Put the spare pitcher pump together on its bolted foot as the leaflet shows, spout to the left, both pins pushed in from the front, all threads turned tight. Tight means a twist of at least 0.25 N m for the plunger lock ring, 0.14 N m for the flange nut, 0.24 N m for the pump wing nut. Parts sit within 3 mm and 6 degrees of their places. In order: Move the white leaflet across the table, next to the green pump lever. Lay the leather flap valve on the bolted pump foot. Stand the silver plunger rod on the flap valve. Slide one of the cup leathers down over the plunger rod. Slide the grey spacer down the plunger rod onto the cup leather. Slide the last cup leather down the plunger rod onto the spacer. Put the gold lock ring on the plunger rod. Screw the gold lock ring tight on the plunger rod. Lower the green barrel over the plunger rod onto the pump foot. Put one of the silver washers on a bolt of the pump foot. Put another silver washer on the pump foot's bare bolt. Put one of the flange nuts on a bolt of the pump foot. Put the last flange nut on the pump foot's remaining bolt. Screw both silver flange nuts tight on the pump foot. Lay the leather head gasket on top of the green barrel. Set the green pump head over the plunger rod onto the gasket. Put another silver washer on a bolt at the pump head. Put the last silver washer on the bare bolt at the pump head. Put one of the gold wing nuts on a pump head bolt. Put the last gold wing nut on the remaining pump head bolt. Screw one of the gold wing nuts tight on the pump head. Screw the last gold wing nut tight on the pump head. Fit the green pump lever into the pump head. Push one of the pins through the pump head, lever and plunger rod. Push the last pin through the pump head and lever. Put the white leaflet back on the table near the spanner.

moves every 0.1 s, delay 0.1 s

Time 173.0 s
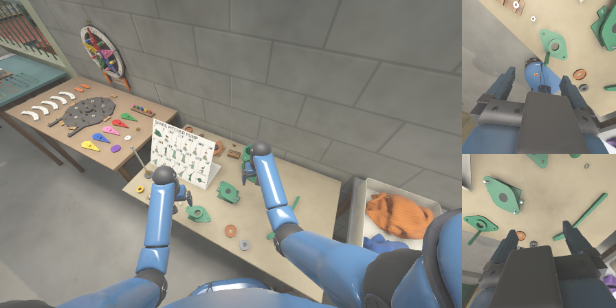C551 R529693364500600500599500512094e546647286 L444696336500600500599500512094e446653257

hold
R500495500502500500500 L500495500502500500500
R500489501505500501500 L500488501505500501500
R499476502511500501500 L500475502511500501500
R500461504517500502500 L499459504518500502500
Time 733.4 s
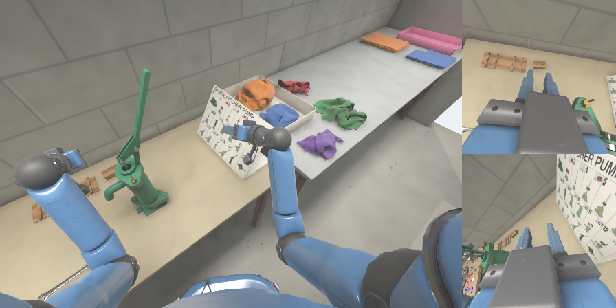C551 R498625381436543564576551541034e547648282 L372623342456564563582500558024e426647265

R500475500e500478504 L500474499e498478503
R500478500e500479502 L500478500e499479501
R500480500e500480501 L500481500e501480499
R500480500e500480501 L500480500e501480499
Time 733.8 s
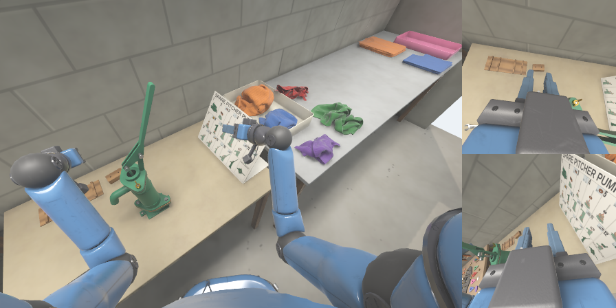C551 R498624381436543564576551541034e547649283 L372621342456564563582500558024e425648266

R500480500e500479501 L500479499e500480500
R500479499e500480501 L500479499e500480500
R500479499e500480501 L500480500e500480500
R500480500e500480501 L500480500e501480500
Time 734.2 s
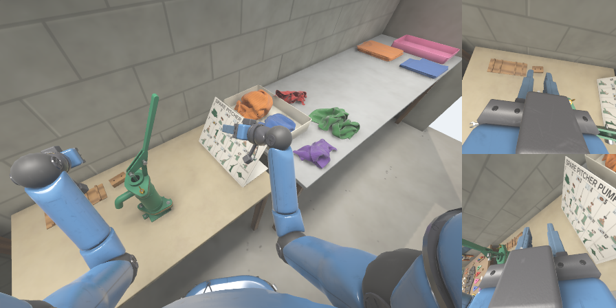C551 R498624381436543564576551541034e547649283 L372621342456564562582500558024e425648266

R500481500e500480501 L500481500e501480499
R501480500e500480501 L500480500e501480500
R501480500e500480501 L500480500e501480500
R500480500e500480500 L501480500e501480499
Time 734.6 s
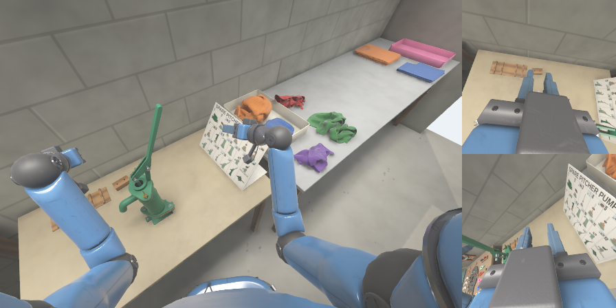C551 R498624381436543564576551541034e547648283 L372621342456565562582500558024e425647266

R500481499e500480500 L501481500e501480499
R500483499e500481499 L500483499e502482498
R500488500e501483497 L500488499e503484495
R500494500e501490498 L500494500e502491497
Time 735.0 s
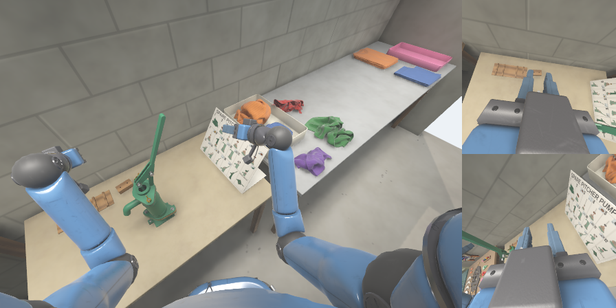C551 R498624381436543564576551541034e547649282 L372622342456564562582500558024e426648266

hold
hold
hold
hold
